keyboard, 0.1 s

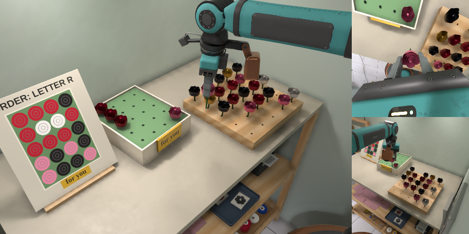R 99 508 770, -2 100 1, 24 -1 97, 42. Camera 1515, 0 63 78, 100 -1 0

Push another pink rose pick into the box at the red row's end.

> a24 s4 x5
